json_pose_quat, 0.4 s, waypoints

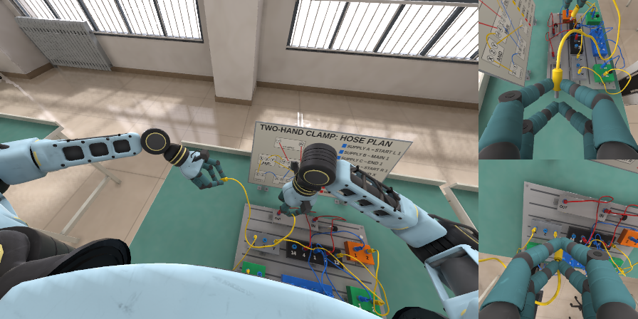R 324 -109 293, -4 -1 -100, 21 -98 0, 0, tips 19 -1 131, 19 7 133, -19 5 132, -19 -5 132. L 365 134 311, -1 -68 -73, -100 2 -1, 5, tips 18 9 130, 19 -13 131, -19 -4 130, -19 6 130. Base. Camera 125 16 780, 58 11 -81, 18 -98 0
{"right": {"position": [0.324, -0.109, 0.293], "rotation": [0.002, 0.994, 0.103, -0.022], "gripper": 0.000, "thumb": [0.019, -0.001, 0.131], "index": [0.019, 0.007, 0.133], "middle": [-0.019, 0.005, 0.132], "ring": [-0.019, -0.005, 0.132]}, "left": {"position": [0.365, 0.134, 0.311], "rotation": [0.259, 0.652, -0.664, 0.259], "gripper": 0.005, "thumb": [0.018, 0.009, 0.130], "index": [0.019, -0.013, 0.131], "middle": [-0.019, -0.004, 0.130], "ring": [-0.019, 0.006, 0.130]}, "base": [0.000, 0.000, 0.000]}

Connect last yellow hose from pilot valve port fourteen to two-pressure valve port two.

{"right": {"position": [0.289, -0.180, 0.221], "rotation": [0.002, 0.991, 0.013, -0.135], "thumb": [0.019, 0.032, 0.103], "index": [0.019, -0.040, 0.086], "middle": [-0.019, -0.040, 0.086], "ring": [-0.019, 0.041, 0.086]}, "left": {"position": [0.325, 0.077, 0.241], "rotation": [0.342, 0.641, -0.566, 0.390], "gripper": 0.000, "thumb": [0.018, -0.008, 0.122], "index": [0.019, 0.015, 0.116], "middle": [-0.019, 0.021, 0.115], "ring": [-0.019, -0.019, 0.115]}}
